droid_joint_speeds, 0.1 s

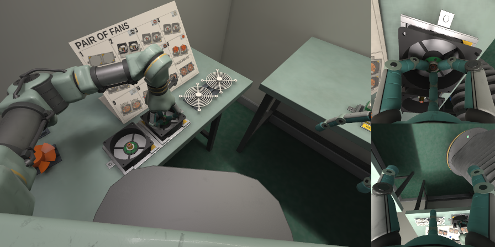R joints 111 80 -91 137 -117 125 91, 297 -356 195, 0 0 -100, -24 97 0, 142, tips 0 -82 147, 71 41 147, -71 41 147. L joints 71 30 -77 105 -145 120 -54, 467 118 28, -2 0 -100, 8 -100 -1, 19, tips 0 19 132, 16 -9 132, -15 -7 133. Torso joints 317. Base. Camera 97 4 541, 57 5 -82, 8 -100 0

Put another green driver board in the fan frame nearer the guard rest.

[0.00, 0.00, 0.00, 0.00, 0.00, 0.00, 0.00, 0.00, 0.000, 0.000, 0.000, 0.000, 0.000, 0.000, 0.000, 0.000, 0.000, -0.02, 0.00, -0.01, -0.01, -0.01, -0.02, 0.00, 0.97, 0.000, 0.000, 0.000, 0.000, 0.000, 0.000, 0.000, 0.000, 0.000, 0.000, 0.000, 0.000, 0.00]
